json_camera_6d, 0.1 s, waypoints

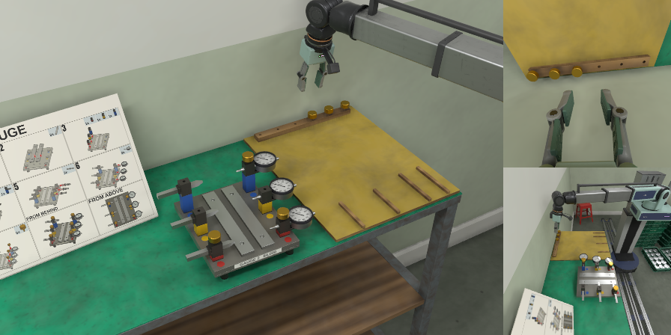R 158 -227 1578, -8 67 74, -92 24 -32, 40. Base. Camera 926, -3 -80 -60
{"arm": {"position": [0.158, -0.227, 1.578], "rotation": [0.394, 0.703, -0.593, -0.916, 0.245, -0.319], "gripper": 0.040}, "base": [0.000, 0.000, 0.000]}

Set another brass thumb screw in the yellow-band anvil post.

{"arm": {"position": [0.171, -0.202, 1.630], "rotation": [0.418, 0.706, -0.572, -0.905, 0.265, -0.333], "gripper": 0.040}, "base": [0.000, 0.000, 0.000]}
